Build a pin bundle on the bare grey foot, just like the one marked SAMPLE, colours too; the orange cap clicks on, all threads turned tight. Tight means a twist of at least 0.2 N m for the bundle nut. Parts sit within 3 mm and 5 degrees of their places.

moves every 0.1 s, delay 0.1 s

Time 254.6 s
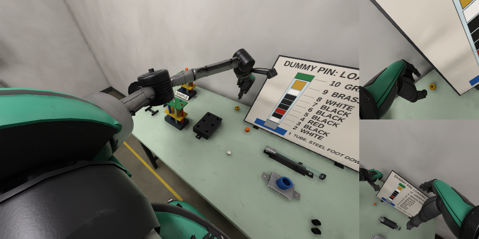C546 R597500316500600500563500577096t515488623i521606624m504606625r487607622l472604602e597494223 L575593375500600500427499431027t515482625i515425625m506456575r490460567l479461560e478546329 E539543

L500519500
hold
L500501499
hold
hold
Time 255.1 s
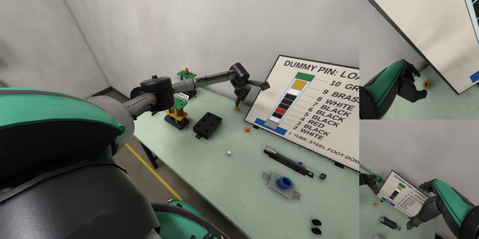C546 R597500316500600500563500577096t515488623i521606624m504606625r487607622l472604602e596494223 L575602375500600500427500431027t515482625i515425625m506456575r490460567l479461560e479549327 E539543

hold
L500508500500501500500
L499517499
L499521499
L499519500501500500500
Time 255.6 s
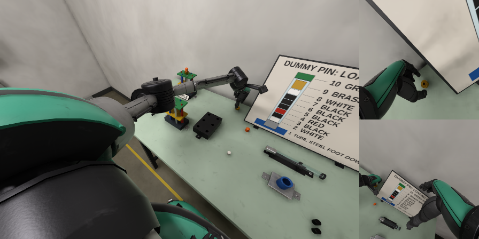C546 R597500316500600500563500577096t515488623i521606624m504606625r487607622l472604602e597494223 L575608375500600500427499432027t515482625i515425625m506456575r490460567l479461560e479552326 E539543

L500511500
L500504500
hold
hold
Lt500495500i500502500
Lt500493500i500505500
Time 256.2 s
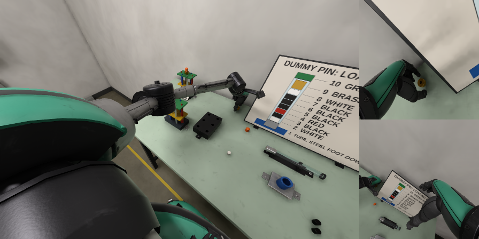C546 R597500316500600500563500577096t515488623i521606624m504606625r487607622l472604602e597494223 L575611375500600500427500432027t515482625i515425625m506456575r490460567l479461560e479553326 E539543

hold
Lt500494500i500505500
Lt500495500i500505500
Lt500495500i500505500
Lt500495500i500505500
